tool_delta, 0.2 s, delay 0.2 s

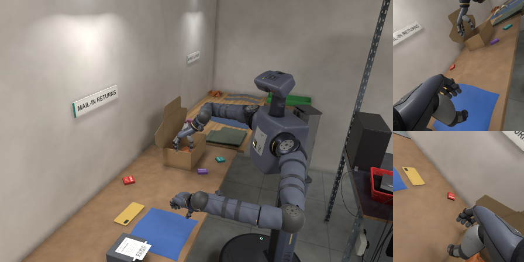R -52 746 1411, -3 100 0, -100 -3 0, 58, tips 15 11 125, 21 83 125, 4 85 125, -13 83 122, -27 83 111. L -29 814 973, -12 97 23, 49 26 -83, 41, tips 15 -19 125, 21 -75 126, 4 -75 125, -12 -76 122, -28 -77 109. Base. Camera 1742, 1 41 91, 100 -3 0

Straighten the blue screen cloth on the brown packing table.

R575498503501500499488t500505500i500492500m500492500r500492500l499508498 L457500473490497493499t500499500i500500500m500500500r500501500l500500500
